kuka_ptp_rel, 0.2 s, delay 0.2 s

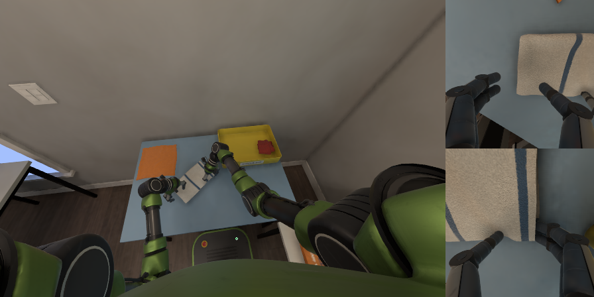R joints -19 21 60 42 -98 68, 495 13 800, -6 8 -99, 64 -76 -10, 51, tips 0 -36 145, 12 33 146, -12 33 146. L joints 9 -16 114 35 -78 118, 396 208 859, 0 0 -100, 62 -79 0, 63, tips 0 41 146, 12 -39 147, -12 -40 147. Torso joints 704. Base. Head -8 56. Camera 103 -9 1698, 55 -8 -83, -14 -99 0

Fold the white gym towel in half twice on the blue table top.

R: PTP_REL {A1 -0.24, A2 -0.17, A3 0.23, A4 0.07, A5 0.12, A6 0.22}
R: GRIP(39.0)
R: SET_thumb({thumb_x 0.0, thumb_y 2.0, thumb_z 0.0})
R: SET_index({index_x 0.0, index_y -0.9, index_z 0.0})
R: SET_middle({middle_x 0.0, middle_y -1.8, middle_z 0.0})
L: GRIP(63.7)
